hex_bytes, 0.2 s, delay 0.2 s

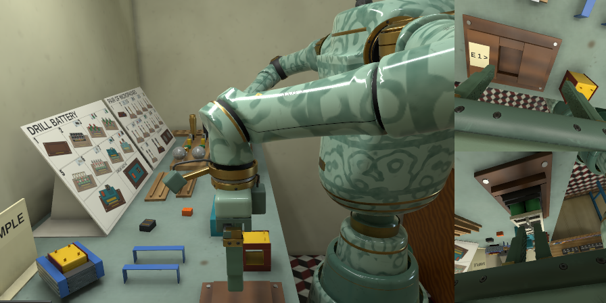R 42 315 981, -3 69 -73, 100 -1 -5, 13. L 3 297 433, 0 100 0, 4 0 100, 110. Base. Camera 1198, -1 29 96, 100 3 0

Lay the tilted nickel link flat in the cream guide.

7FC8028288017C580AE0F800800800800800800000800800800
